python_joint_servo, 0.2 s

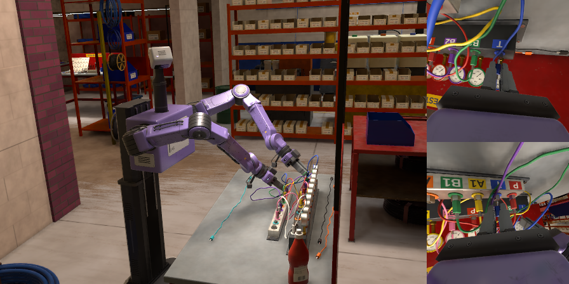R joints 110 -7 41 83 -133 -30 117, 600 119 77, 64 41 -65, -54 84 0, 13. L joints 118 41 32 98 -138 -29 103, 669 261 108, 76 -9 -64, 13 99 2, 13. Torso joints 677. Base. Camera 1113 -1666 859, -42 86 -29, 91 42 -5
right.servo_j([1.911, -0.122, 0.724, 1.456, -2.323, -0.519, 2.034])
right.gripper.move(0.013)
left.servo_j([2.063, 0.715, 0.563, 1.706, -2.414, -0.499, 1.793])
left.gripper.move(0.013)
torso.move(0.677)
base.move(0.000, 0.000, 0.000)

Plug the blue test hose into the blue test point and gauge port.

right.servo_j([1.883, -0.123, 0.723, 1.439, -2.342, -0.524, 2.040])
right.gripper.move(0.000)
left.servo_j([2.029, 0.720, 0.580, 1.694, -2.442, -0.503, 1.807])
left.gripper.move(0.000)
